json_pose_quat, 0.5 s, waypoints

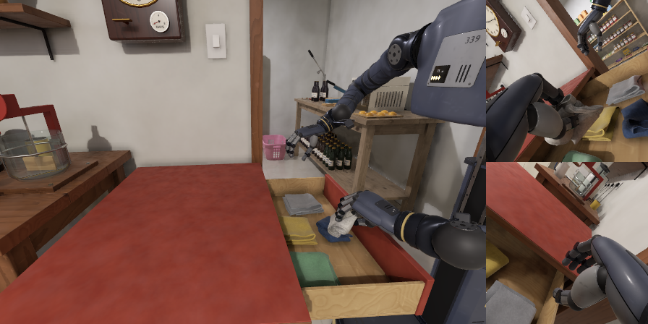R 404 -251 883, 34 4 -94, 93 13 34, 39, tips 15 20 124, 21 74 125, 4 74 125, -13 75 122, -27 77 109. L 357 76 829, 31 -60 -74, -34 66 -68, 6, tips 18 -35 125, 20 -57 127, 4 -56 126, -13 -49 121, -28 -50 110. Base. Camera 625 548 1161, -1 -94 -35, -100 2 -3
{"right": {"position": [0.404, -0.251, 0.883], "rotation": [0.117, 0.645, 0.744, 0.130], "gripper": 0.039, "thumb": [0.015, 0.020, 0.124], "index": [0.021, 0.074, 0.125], "middle": [0.004, 0.074, 0.125], "ring": [-0.013, 0.075, 0.122], "little": [-0.027, 0.077, 0.109]}, "left": {"position": [0.357, 0.076, 0.829], "rotation": [0.088, -0.221, 0.906, -0.352], "gripper": 0.006, "thumb": [0.018, -0.035, 0.125], "index": [0.020, -0.057, 0.127], "middle": [0.004, -0.056, 0.126], "ring": [-0.013, -0.049, 0.121], "little": [-0.028, -0.050, 0.110]}, "base": [0.000, 0.000, 0.000]}

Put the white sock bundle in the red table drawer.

{"right": {"gripper": 0.040, "thumb": [0.015, 0.019, 0.124], "ring": [-0.013, 0.074, 0.122]}, "left": {"position": [0.327, 0.045, 0.809], "rotation": [0.016, -0.041, 0.936, -0.350], "gripper": 0.000, "thumb": [0.017, -0.059, 0.116], "index": [0.020, -0.041, 0.121], "middle": [0.005, -0.049, 0.123], "ring": [-0.012, -0.047, 0.120], "little": [-0.028, -0.051, 0.110]}}
